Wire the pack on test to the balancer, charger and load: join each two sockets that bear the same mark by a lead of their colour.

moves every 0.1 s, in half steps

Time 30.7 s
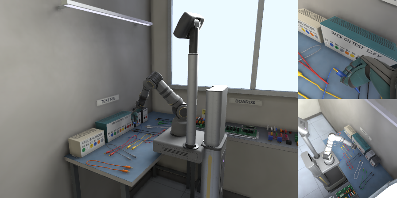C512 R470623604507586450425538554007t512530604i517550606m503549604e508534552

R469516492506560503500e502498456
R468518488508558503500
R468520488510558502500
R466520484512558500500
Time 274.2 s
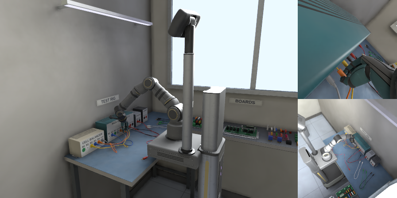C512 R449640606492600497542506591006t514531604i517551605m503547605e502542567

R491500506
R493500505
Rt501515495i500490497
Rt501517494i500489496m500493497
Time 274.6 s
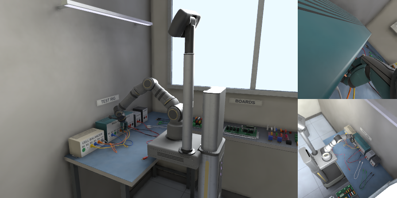C512 R447641607492600497542506591006t513531604i517551605m503547605e501543567

Rt502519492i500487495
hold
R495498503t503523490i499485494m501491496
R491498505t503526488i499482493m501490495
R487498506t503526487i499482492
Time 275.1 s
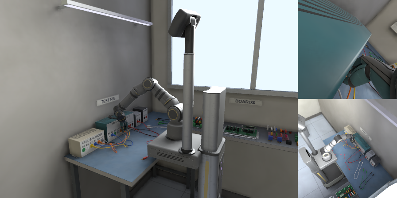C512 R447640607493600497542506591005t513531604i517551605m503547605e501543567

R484498507
R484498507t503527487i501481492m502490495
R484498509
R482498509
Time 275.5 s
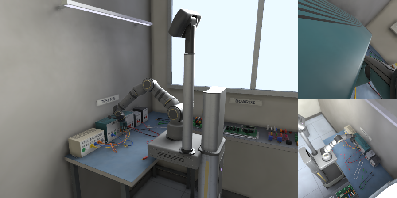C512 R446640609493600497543505590005t512530604i525549605m504547605e500545568

R477498504i493483493
R475498502
R475498502
R482502499
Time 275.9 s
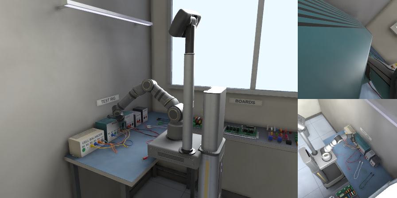C512 R445640609493600497543505590006t512531604i521551606m504547606e499546568

R486502501
R489502502
R494502501
R498502500
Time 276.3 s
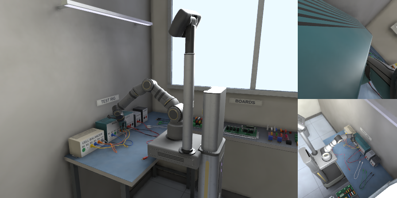C512 R445640609493600498542505590006t512531604i521551606m504547606e499545568

R502502498
R505502497
hold
hold
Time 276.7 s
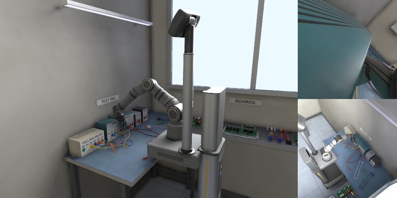C512 R445640608492600498542505591005t514531604i522551606m504547606e500544567

hold
Rt501514495i497490497m500495498
R500500500t499500500i500499500m500499500
R502498498t500499500i500501500m500501500
R507494495t500499500i500501500m500502500
R512482492t500499499i500502499m500502499
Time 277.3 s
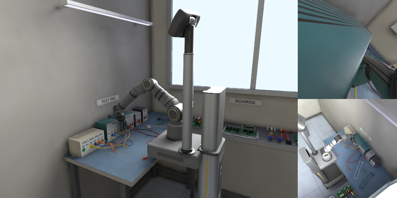C512 R446640608492600497542506591010t514529605i522553606m504549606e500544567

R518472489500502502500t500498499i500502499m500503499
R538466480501510504500t499494500i499505500m500507500
R558468472501516506500i497503500
R562474470501518506500i497501500e542456481
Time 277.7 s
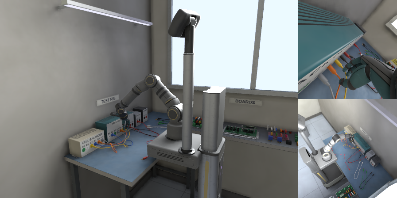C512 R453634604489599499547506588019t513524604i520557606m504555606e505537564

R551482475501514504500i497499500m499501500
R529490485500510502500
Ri499499500
hold
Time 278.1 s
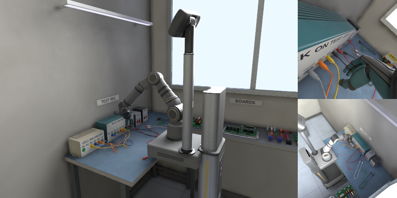C512 R458632601488599499551507585020t513523605i518556606m503556606e510533562

hold
hold
hold
B500505500
B500517500
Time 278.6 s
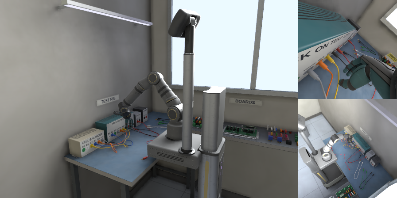C512 R458632601488599499552507585020t513523605i518556606m503556606e509533562

B500532499
B499541499
B499538500
B499525500
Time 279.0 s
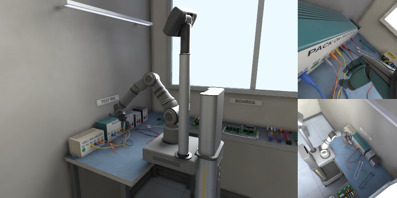C512 R450632588488599499552507585020t513523605i518556606m503556606e502533550

hold
hold
R503500505
hold
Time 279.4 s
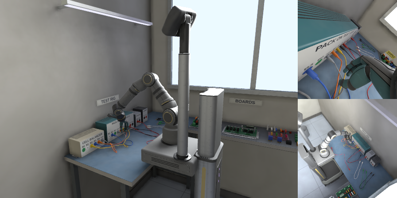C512 R450632587488599499552507585020t513523605i518556606m503556606e501533548

hold
hold
hold
R512490512500496500500
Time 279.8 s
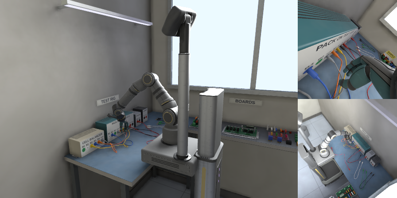C512 R450632587488599499552507585020t513523605i518556606m503556606e501533548

R525480529500492500500
R547474555500486500500
R566478575502482498500
R578484589502478498500
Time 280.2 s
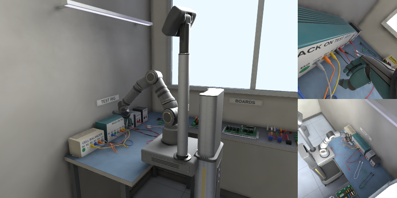C512 R458629596488599499544506590020t513523605i518556606m503556606e507530547

R585488594502476498500
R584492596502476500500
R586496597502476500500
R586500597502476500500
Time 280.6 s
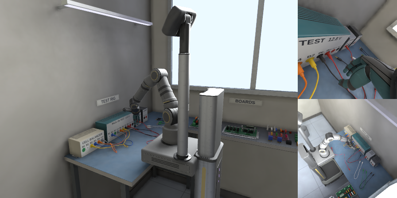C512 R473628613489599498530505595020t513523605i518556606m503556606e515527549

R584502596502476500500e539504529
R584506596502476500500
R584510596502476498500
R584514596502476498500
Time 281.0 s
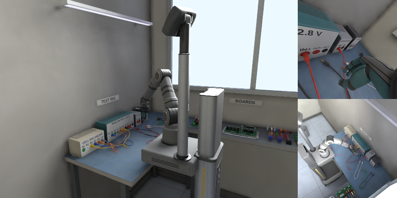C512 R488629630489599497516504599020t513523605i518556606m503556606e521528554

R583518594502476500500
R578524589502476500500
R571528580504478501500
R554530560504482501500
